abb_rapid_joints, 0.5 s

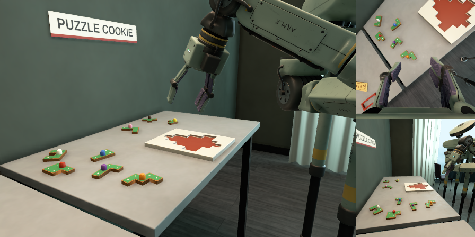R joints -109 92 54 123 63 91 39, 540 214 236, 41 -21 -89, -82 -52 -25, 69. Torso joints 617. Base. Camera 421 811 336, 22 -95 -24, -97 -23 0
MoveAbsJ [-108.6,92.4,53.6,123.1,63.3,90.9,38.6], vmax, fine, tool0;
g_MoveTo 68.7;
Set_torso [616.9];
Set_base [0.0,0.0,0.0];

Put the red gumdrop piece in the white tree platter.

MoveAbsJ [-91.3,94.2,67.1,109.6,73.3,82.8,31.7], vmax, fine, tool0;
g_MoveTo 29.8;
